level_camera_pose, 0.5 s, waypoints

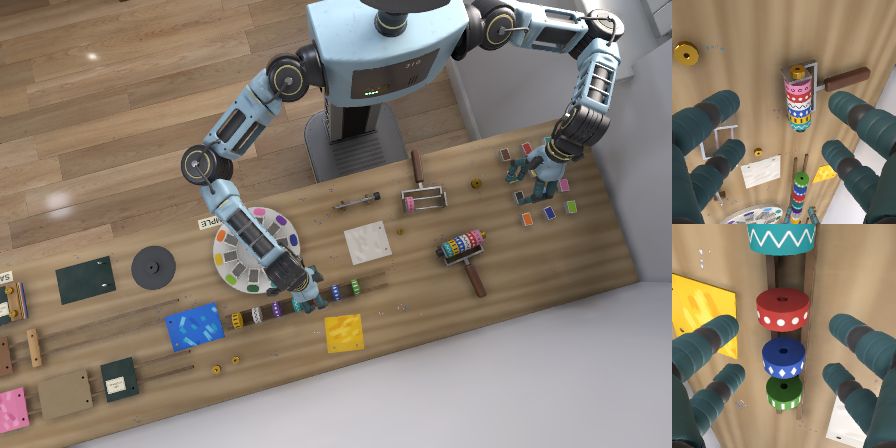R -53 1085 -54, 26 93 -26, -25 32 91, 55, tips 19 -36 131, 19 36 132, -19 35 131, -19 -35 131. L 472 963 210, -16 91 -39, 26 -35 -90, 54, tips 19 35 131, 19 -35 131, -19 -35 131, -19 35 131. Base. Camera 1164, 0 99 12, 100 0 0
R487771236526593474475532591055t500500500i500500500m500500500r500500500 L618741302484591461526465410054t500500500i500500500m500500500r500500500 B500500500

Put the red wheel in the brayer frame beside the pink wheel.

R491783233526593473475533591055 L618741302484591461526466410054t500501500r500501500
